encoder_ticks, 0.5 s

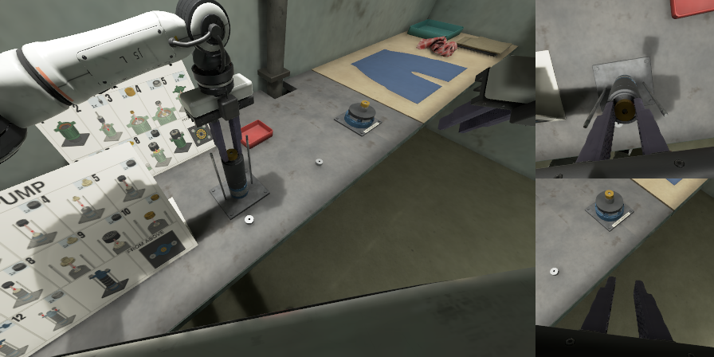R joints 75 96 -52 132 -104 88 59, 410 -446 281, 52 -23 -82, -41 -91 -1, 28. L joints 93 12 -84 76 -89 97 94, 505 24 184, 0 0 -100, 49 -87 0, 29. Torso joints 387. Base. Camera 145 -12 528, 60 -10 -79, -16 -99 0
2904,3139,1451,3546,869,3051,2719,28,3102,2182,1091,2914,1033,3148,3114,29,387,0,0,2048

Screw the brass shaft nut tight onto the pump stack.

2905,3138,1452,3547,869,3053,2720,28,3099,2181,1095,2911,1035,3152,2444,0,387,0,0,2048
